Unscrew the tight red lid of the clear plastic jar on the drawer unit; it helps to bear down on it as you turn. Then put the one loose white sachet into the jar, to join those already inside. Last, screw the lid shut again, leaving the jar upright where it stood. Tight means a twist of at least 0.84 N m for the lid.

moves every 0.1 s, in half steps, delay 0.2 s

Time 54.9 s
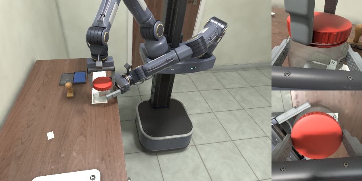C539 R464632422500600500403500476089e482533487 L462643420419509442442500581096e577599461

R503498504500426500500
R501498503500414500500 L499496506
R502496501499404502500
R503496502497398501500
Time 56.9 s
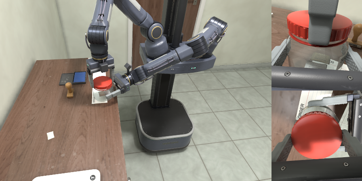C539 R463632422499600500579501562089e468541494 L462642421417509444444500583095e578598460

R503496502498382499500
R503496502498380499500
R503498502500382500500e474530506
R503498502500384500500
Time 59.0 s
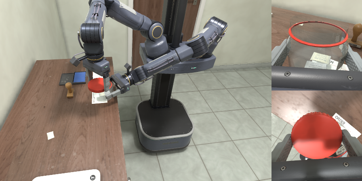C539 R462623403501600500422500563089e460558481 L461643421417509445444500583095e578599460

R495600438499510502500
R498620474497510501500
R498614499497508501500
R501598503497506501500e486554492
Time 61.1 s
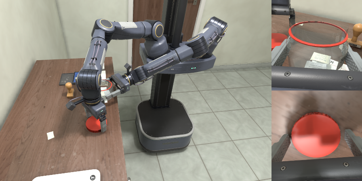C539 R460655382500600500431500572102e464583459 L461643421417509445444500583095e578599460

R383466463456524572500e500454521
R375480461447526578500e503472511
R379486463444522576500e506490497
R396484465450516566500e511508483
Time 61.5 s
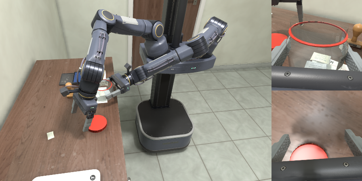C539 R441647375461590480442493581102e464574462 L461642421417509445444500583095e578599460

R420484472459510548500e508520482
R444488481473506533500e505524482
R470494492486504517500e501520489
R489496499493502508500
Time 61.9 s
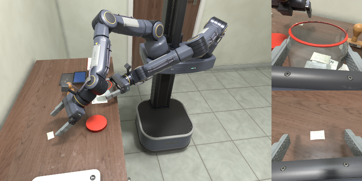C539 R421644369427557463454499589102e466573461 L461643421417509445444500583095e578599460

hold
hold
R498508499500500500460
R493518496500500500460
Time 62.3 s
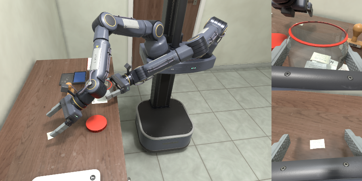C539 R418644368424551461455500589102e466576459 L461643421417509445444500583095e578599460

R490526494500500500460
R490530494
R491530495500498500460
R495528497500498500468
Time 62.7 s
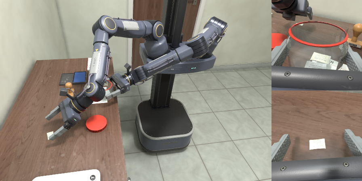C539 R417649367424552461455500589094e466579458 L461643421417509445444500583095e578599460

R496518500
R500516500
R500510500
R502508501
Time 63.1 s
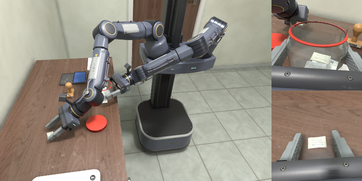C539 R415654366424552461454500589055e466583456 L461643421417509445444500583095e578599460

hold
R503500504
hold
hold
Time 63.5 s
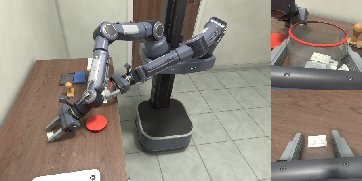C539 R415656365424552461454500589055e467585456 L461643421417509445444500583095e578599460

R501498503500500500479
hold
hold
hold
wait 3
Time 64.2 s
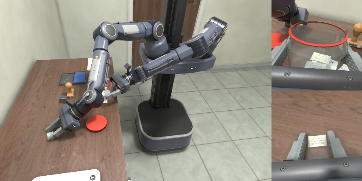C539 R415656365424552461454500589035e467585456 L461643421417509445444500583095e578599460

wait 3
R505478507
R511458513e495468518
R527436533503498495500e486442533
R547434556508496490500
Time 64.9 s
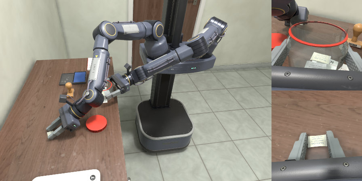C539 R415654366424552461454500589035e467584456 L461643421417509445444500583095e578599460

R564434579514492483500
R576446590518488476500
R581452597520484472500
R583456598521482470500e509410587
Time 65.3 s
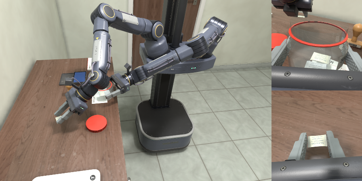C539 R425642378430561461450498587035e464568466 L461643421417509445444500583095e578599460

R584456597522482469500e515420588
R584454599521480466500e524422589
R586454600520480468500e535424590
R587452599519480469500e544430586
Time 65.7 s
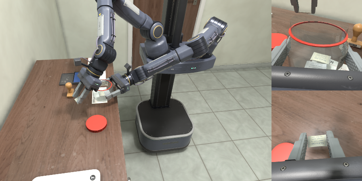C539 R442633397449578464440498580035e466548483 L461643421417509445444500583095e578599460

R587454599516482470500
R581462593516482472500
R555512558512488479500
R523564520505492487500
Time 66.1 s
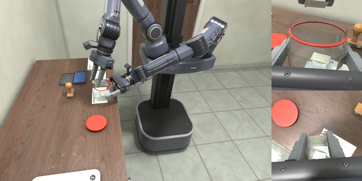C539 R459624418472591469429502571035e476532502 L461643421417509445444500583095e578599460

R499590493502496492500
R490578485
R492556486
R494536490
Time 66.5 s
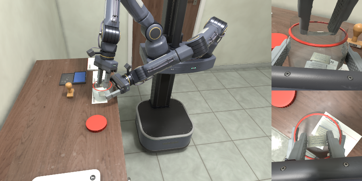C539 R463636421481594472426505567035e475534503 L461643421417509445444500583095e578599460

R498516495
R500504500
hold
hold
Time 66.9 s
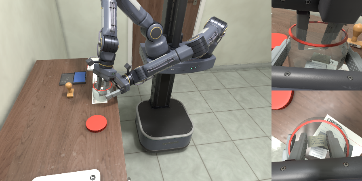C539 R461643419481594472426505567035e469540497 L461643421417509445444500583095e578599460

R501498503500500500504
hold
R505478507
R513444518e526468531
R518416526
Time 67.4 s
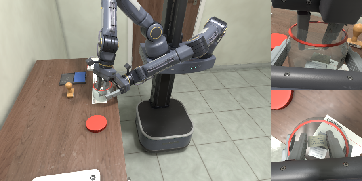C539 R461643419481594472426505567039e469540497 L461643421417509445444500583095e578599460

R518414529
R515434522
R509468512
hold
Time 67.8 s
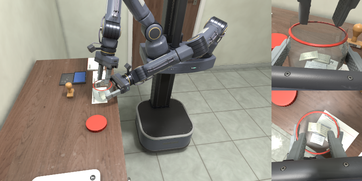C539 R464628424481594472426505567039e478531505 L461642421417509445444500583095e578599460

R502498501
hold
R501496489500500500540
R499496470504500497540
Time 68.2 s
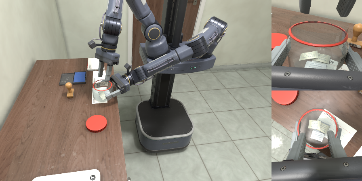C539 R465626424481594472426505567039e482528507 L461643421417509445444500583095e578599460

R494496442507500495540
R490496415511500492540
R490496398515500490540
R491496385518500487540
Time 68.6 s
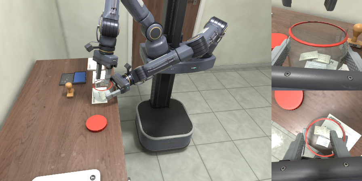C539 R464625416483595475426505567055e475533502 L461643421417509445444500583095e578599460

R491506388518500487531e472604373
R493522389518500487500e495612365
R493550414517500489500e510606380
R497574448517500491500
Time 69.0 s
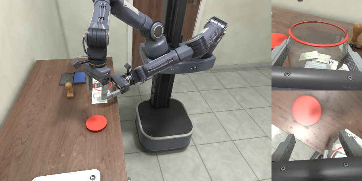C539 R462626392493599488427503568089e465552480 L461643421417509445444500583095e578599460

R498578478511500492500
R498562495506500497500
R499536502
R501516503500500500500
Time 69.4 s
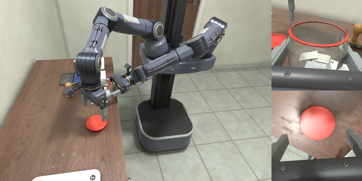C539 R461641382500600499426500568108e467570461 L461643421417509445444500583095e578599460

hold
hold
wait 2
R501518503
R501538503
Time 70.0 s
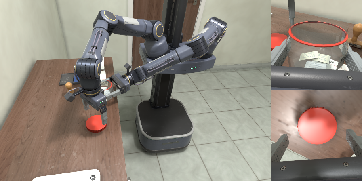C539 R461645382500600500426500568108e467573459 L461643421417509445444500583095e578599460

R500550504
R501544503
R501536503
R502526501
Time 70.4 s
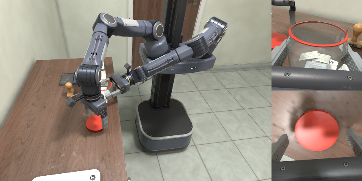C539 R461653382500600500426500568108e467576459 L461643421417509445444500583095e578599460

R501514503
hold
hold
hold
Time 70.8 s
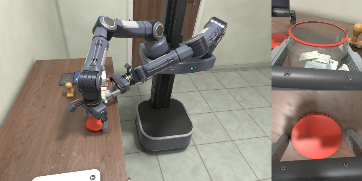C539 R461658382500600500426500568108e466579458 L461643421417509445444500583095e578599460

R503498502500500500460
R503498502500500500460
R503498502500500500460
R501496503500500500460
R501496503500500500460
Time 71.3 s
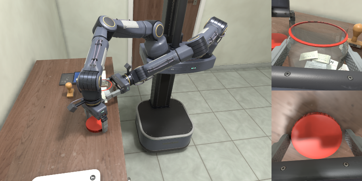C539 R461658382500600500426500568096e466579458 L461643421417509445444500583095e578599460

R501498503500500500490
R502498501500500500490
R502498501500500500490
hold
hold
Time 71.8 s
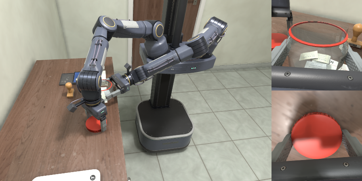C539 R461658382500600500426500568089e466579458 L461643421417509445444500583095e578599460

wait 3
R503472504
R502442505e499480511
R503408515
R503396531
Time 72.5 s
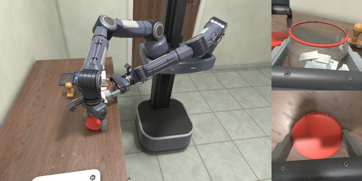C539 R461654382500600500426500568089e466578458 L461643421417509445444500583095e578599460

R504392559
R506404588
R508424614
R511448625e493418612
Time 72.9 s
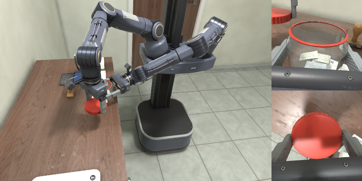C539 R461634390500600500426500568089e465566466 L461643421417509445444500583095e578599460

R512466628e502426611
R510482613
R507508577
R504528541
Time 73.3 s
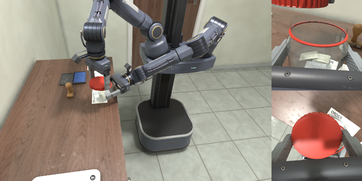C539 R463624414500600500426500568089e464548488 L461642421417509445444500583095e578599460

R503526515
hold
hold
hold
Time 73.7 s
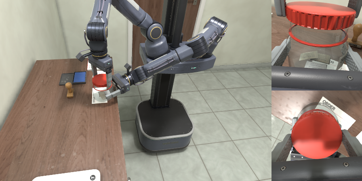C539 R463628422500600500426500568089e466543496 L461643420417509445444500583095e578599460

hold
R499502502500492500500
R499506502500486500500
R501508503497482501500
R502508501497480501500
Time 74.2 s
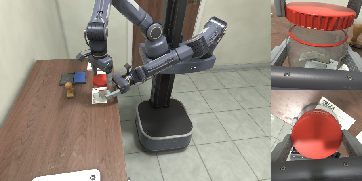C539 R463628422500600500425500566089e465543496 L461643421417509445444500583095e578599460

R501508503500480500500
R501508503500482500500
R503506502500484500500
R503504502500488500500
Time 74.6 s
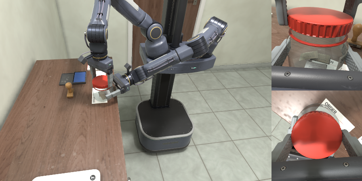C539 R463631422500600500417500555089e464545496 L461643421417509445444500583095e578599460

R502502501
hold
hold
hold
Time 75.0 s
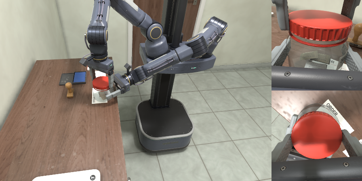C539 R463632422500600500413500549089e463546496 L462643420418509444443500582095e578599460

R501502503499514502500
R501504503500536500500
R502502501498564499500
R502502501498588499500e510492494
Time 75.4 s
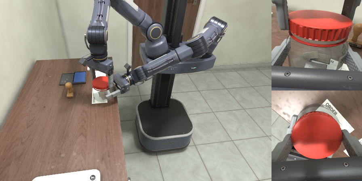C539 R463632422500600500416500555089e464545496 L461643421417509445444500583095e578599460

R503502504499606502500
R503502504500620500500
R502502501500622500500
R502502501500626500500e515490490
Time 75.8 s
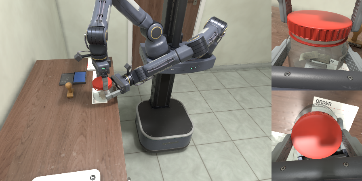C539 R463632422500600500464500593089e466543495 L461643421417509445445500583095e578599460

R501502503500624500500
R503502504498624499500
R503502502500626500500
R503502502500626500500
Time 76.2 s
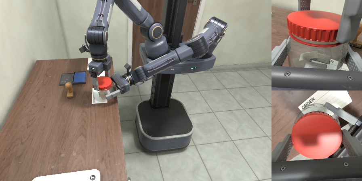C539 R463632422500600500548500588089e470540493 L461643421417509445445500583095e578599460

R502502501500624500500e511494492
R501502503498626499500
R503502504498624499500
R503502502500626500500
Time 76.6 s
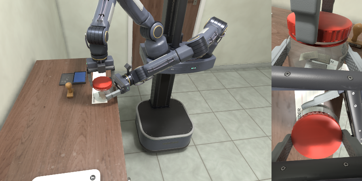C539 R463632422500600500598500520089e475537491 L461643421417509445445500583095e578599460

R503502502500624500500
R502502501498626499500e509496491
R502500501498624499500
R502500501500624500500
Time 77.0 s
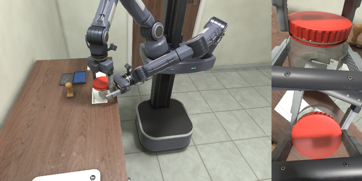C539 R463632422500600500579500438089e478535489 L461643421417509445445500583095e578599460

R503500502500606500500
R503502502498584499500
R503502504498566499500
R502500501498556499500
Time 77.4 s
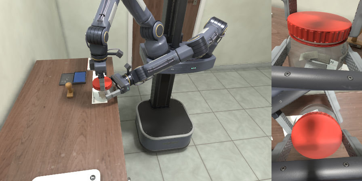C539 R463632422500600500512500401089e481533488 L461643421417509445445500583095e578599460

R502500501500544500500
R502500501500538500500
R502500501497536501500
R502500501497536501500e496502500
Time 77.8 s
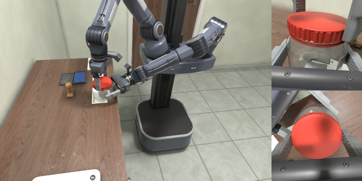C539 R463632422500600501478501402089e482533487 L461643421417509446445500584095e578599460

R502500501498530499500
R502500501498522499500
R502500501497520501500
R502500501497520501500
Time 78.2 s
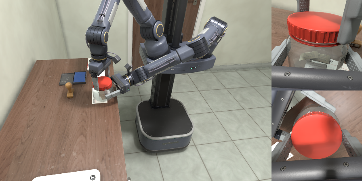C539 R463632422500600501462501408089e482533487 L461643421416509447447500585095e579599460

R501498503500500500500 L501498503500500500500
L502498501
hold
R503498504
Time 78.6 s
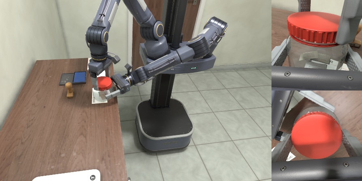C539 R463632422500600500459500409089e482533487 L461642421416509447447500585095e579599459

hold
L503498504500502500515
hold
R501498503500496500500
L501498503
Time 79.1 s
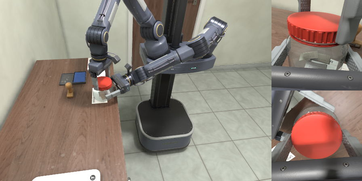C539 R463632422500600500459500409089e482533487 L461643421416509447447500585095e579599460

L503498502
L517496511
R502496501 L535494524
R500496484 L558492536
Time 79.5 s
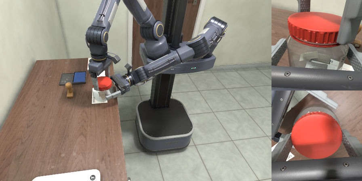C539 R463632422500600501460501408089e482533487 L462643421415509447447500585110e579599459

R499498461 L574492548
R495500431 L581490552e555466475
R491498408 L579490551e549466482
R490496389 L568492542
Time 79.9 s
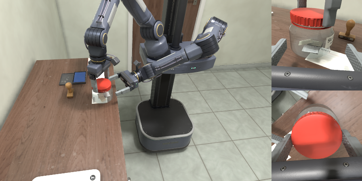C539 R463632417500600501460501408089e481534484 L474641429415509447447500585110e588594455

R489498380 L551494533
R489500380 L529494518
R488504390 L511496509
R491516413
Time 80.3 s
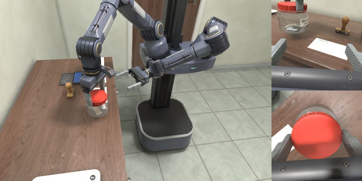C539 R460632394501600501460501408089e479547468 L486640436415509448447500585110e597589452

R495530443 L501498503
R498532471
R499524490
R500512500497500501500
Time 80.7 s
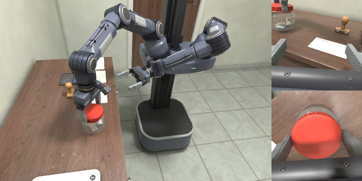C539 R459637377500600501460501408089e482564452 L487640437415509448447500585110e598588451

hold
R501500503
hold
R501500503500500500521
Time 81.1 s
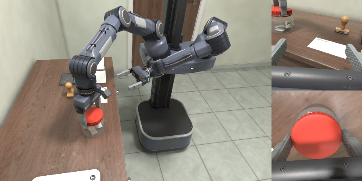C539 R459640377500600500460500408089e482566451 L487640437415509448447500585110e598588451

hold
hold
hold
hold
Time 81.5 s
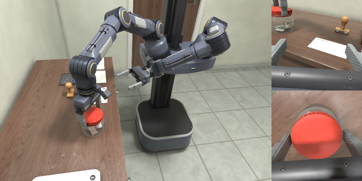C539 R459640376500600500460500408104e482566450 L487640437415509448447500585110e598588451

R503478504
R503458504
R506438510490500506500e495450534
R512434520477500512500
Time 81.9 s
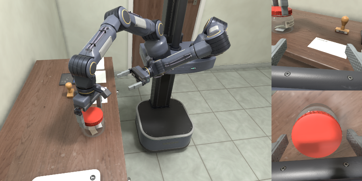C539 R458638377500600500460500408110e482566451 L487640437415509448447500585110e598588451

R517428532465502517500
R521440544463502518500
R525446550460500519500
R526458549466498516500
